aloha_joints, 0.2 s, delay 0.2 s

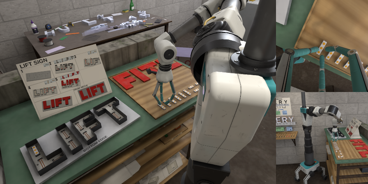R joints 50 110 -84 134 -104 58 -23, 193 -406 905, 0 1 -100, -63 -78 -1, 22, tips 0 -18 199, 15 9 199, -14 8 200. Torso joints 434. Base. Camera 98 352 1549, 23 -76 -60, -96 -27 -3
[0.880, 1.921, -1.462, 2.336, -1.811, 1.013, -0.395, 0.12, 0.000, -0.018, 0.199, 0.015, 0.009, 0.199, -0.014, 0.008, 0.200, 0.434, 0.000, 0.000, 0.000]

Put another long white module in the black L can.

[0.875, 1.910, -1.469, 2.332, -1.824, 1.007, -0.386, 0.12, 0.000, -0.017, 0.199, 0.015, 0.009, 0.199, -0.014, 0.009, 0.200, 0.434, 0.000, 0.000, 0.000]
